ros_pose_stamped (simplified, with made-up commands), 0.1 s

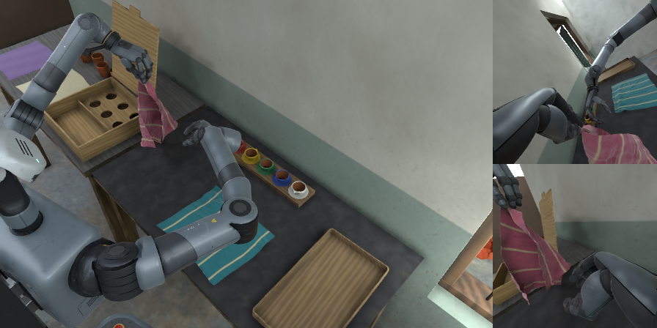R 650 52 961, -32 71 -63, 91 41 0, 30, tips 17 24 123, 26 70 125, 6 70 124, -15 70 121. L 653 214 1151, 7 -28 -96, -22 93 -29, 0, tips 15 -41 124, 24 -49 124, 6 -48 125, -13 -47 121. Base. Camera -137 -661 1945, 59 35 -73, 52 -86 0
right_pose: {position: {x: 0.6498, y: 0.0519, z: 0.9614}, orientation: {x: -0.490, y: -0.757, z: -0.234, w: 0.364}}
right_gripper: {position: 0.0301}
right_thumb: {thumb_x: 0.0167, thumb_y: 0.0236, thumb_z: 0.1235}
right_index: {index_x: 0.0256, index_y: 0.0703, index_z: 0.1247}
right_middle: {middle_x: 0.0056, middle_y: 0.0701, middle_z: 0.1243}
right_ring: {ring_x: -0.0147, ring_y: 0.0703, ring_z: 0.1210}
left_pose: {position: {x: 0.6531, y: 0.2138, z: 1.1508}, orientation: {x: -0.115, y: 0.982, z: -0.146, w: 0.019}}
left_gripper: {position: 0.0000}
left_thumb: {thumb_x: 0.0147, thumb_y: -0.0410, thumb_z: 0.1237}
left_index: {index_x: 0.0236, index_y: -0.0486, index_z: 0.1243}
left_middle: {middle_x: 0.0056, middle_y: -0.0483, middle_z: 0.1250}
left_ring: {ring_x: -0.0126, ring_y: -0.0474, ring_z: 0.1210}
base: {forward: 0.0000, left: 0.0000, turn_left: 0.000}

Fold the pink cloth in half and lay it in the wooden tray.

right_pose: {position: {x: 0.6490, y: 0.0529, z: 0.9607}, orientation: {x: -0.488, y: -0.757, z: -0.233, w: 0.366}}
right_gripper: {position: 0.0309}
right_thumb: {thumb_x: 0.0168, thumb_y: 0.0236, thumb_z: 0.1234}
right_index: {index_x: 0.0253, index_y: 0.0705, index_z: 0.1247}
right_ring: {ring_x: -0.0145, ring_y: 0.0705, ring_z: 0.1210}
left_pose: {position: {x: 0.6521, y: 0.2139, z: 1.1517}, orientation: {x: -0.111, y: 0.983, z: -0.145, w: 0.019}}
left_thumb: {thumb_x: 0.0200, thumb_y: -0.0642, thumb_z: 0.1140}
left_index: {index_x: 0.0228, index_y: -0.0364, index_z: 0.1186}
left_middle: {middle_x: 0.0056, middle_y: -0.0405, middle_z: 0.1210}
left_ring: {ring_x: -0.0130, ring_y: -0.0473, ring_z: 0.1210}
base: {forward: 0.0001, left: 0.0000, turn_left: -0.001}
